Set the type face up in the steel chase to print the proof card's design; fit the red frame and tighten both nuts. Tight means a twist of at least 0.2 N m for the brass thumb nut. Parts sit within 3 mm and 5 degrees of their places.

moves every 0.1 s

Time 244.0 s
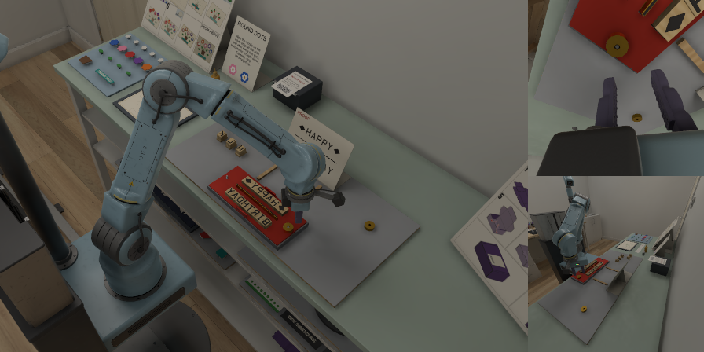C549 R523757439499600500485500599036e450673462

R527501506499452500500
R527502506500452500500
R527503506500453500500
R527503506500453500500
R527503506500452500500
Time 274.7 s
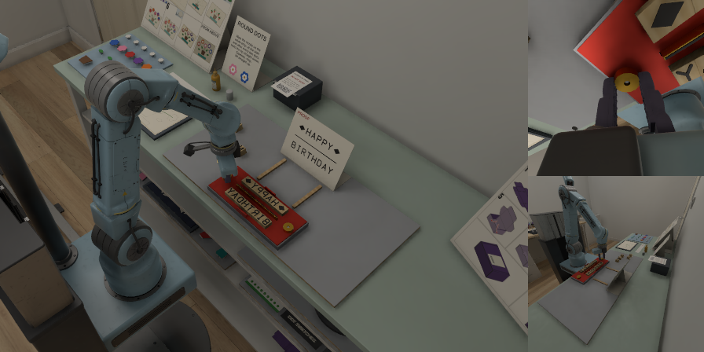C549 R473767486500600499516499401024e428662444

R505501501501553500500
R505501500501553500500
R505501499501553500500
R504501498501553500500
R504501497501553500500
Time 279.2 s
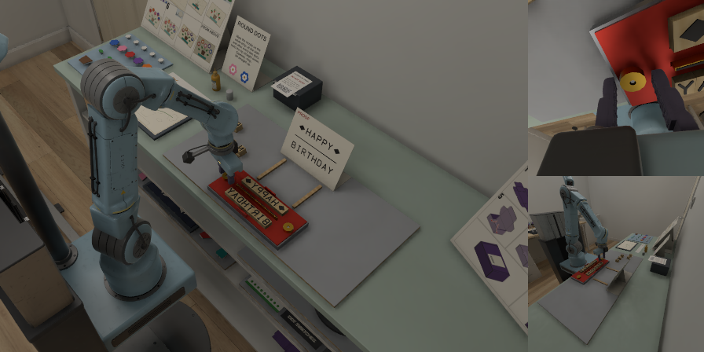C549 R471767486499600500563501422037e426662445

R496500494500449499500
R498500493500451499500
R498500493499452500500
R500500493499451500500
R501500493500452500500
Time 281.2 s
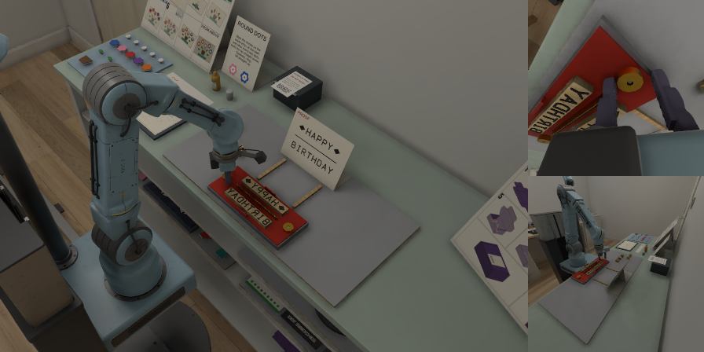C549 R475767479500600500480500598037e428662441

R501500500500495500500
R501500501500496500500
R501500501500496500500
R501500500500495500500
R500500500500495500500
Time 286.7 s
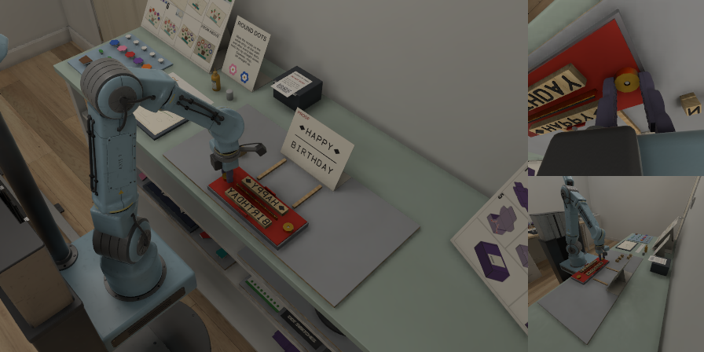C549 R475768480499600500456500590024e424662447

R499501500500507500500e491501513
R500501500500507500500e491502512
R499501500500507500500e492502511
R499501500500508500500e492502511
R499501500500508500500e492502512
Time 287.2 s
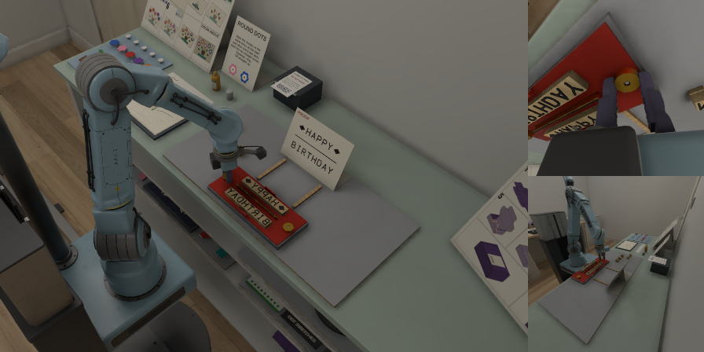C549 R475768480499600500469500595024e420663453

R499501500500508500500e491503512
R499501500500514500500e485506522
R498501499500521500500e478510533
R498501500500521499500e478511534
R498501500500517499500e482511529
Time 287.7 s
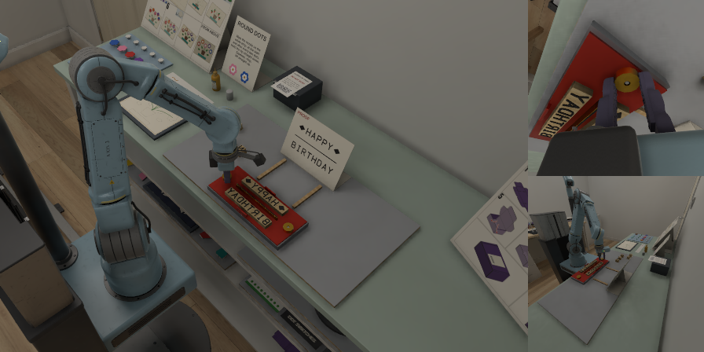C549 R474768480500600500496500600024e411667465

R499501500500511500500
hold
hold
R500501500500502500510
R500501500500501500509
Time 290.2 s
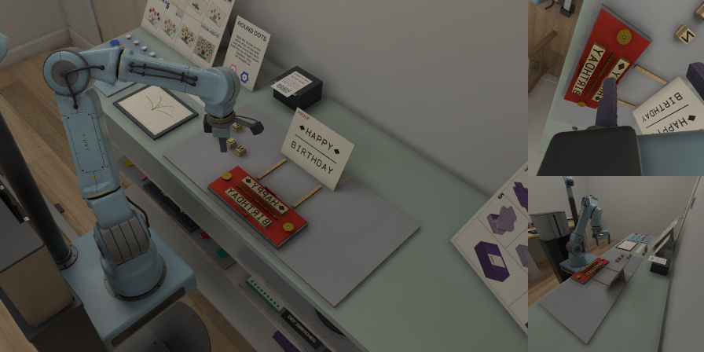C549 R474737479500600500505500600072e393675478

hold
hold
hold
hold
hold
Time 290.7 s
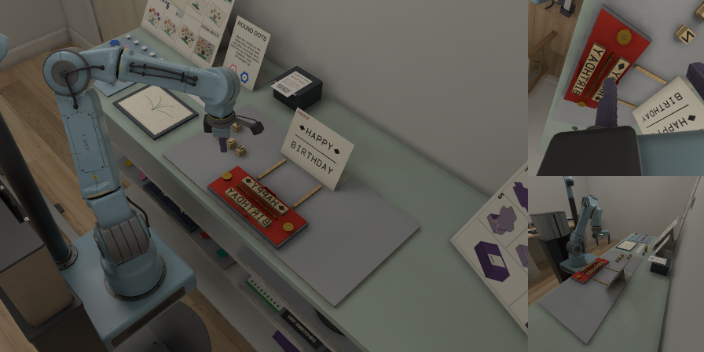C549 R474737479500600500505500600072e393675478

done
